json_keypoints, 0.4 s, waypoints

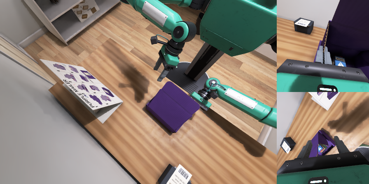R 578 -142 1095, 49 -5 -87, -63 -71 -32, 70. L 599 106 944, 96 -1 -27, 1 -100 6, 2. Base. Camera 864 -19 1628, -26 -23 -94, -65 76 -1
{"right": {"points": [519.0, -136.4, 1199.2, 606.3, -110.1, 1109.1, 550.0, -174.2, 1080.7]}, "left": {"points": [483.9, 107.2, 976.7, 599.4, 95.4, 944.5, 599.2, 117.6, 943.2]}, "base": [0.0, 0.0, 0.000]}

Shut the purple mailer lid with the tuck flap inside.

{"right": {"points": [531.5, -126.8, 1209.3, 617.3, -102.9, 1117.1, 555.2, -161.0, 1088.1]}, "left": {"points": [484.0, 107.0, 976.5, 599.5, 96.2, 944.3, 599.3, 116.2, 943.1]}}
